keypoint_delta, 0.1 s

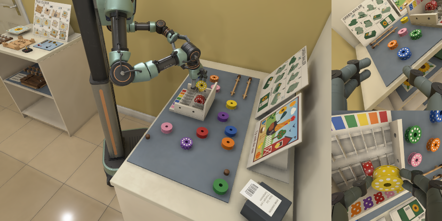R 179 644 952, 31 91 27, 50 -40 77, 47, tips 0 -32 145, 12 30 146, -12 34 147. L 130 637 1383, 71 37 -60, -69 54 -49, 55, tips 0 37 145, 12 -35 146, -12 -36 147. Base. Camera 782, 0 66 76, 100 0 0

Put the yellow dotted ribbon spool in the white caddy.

R499500498508494513494506490t500510498i500496499m500488498 L500499499502499502496503498t500500500i500500500m500500500 B503509518
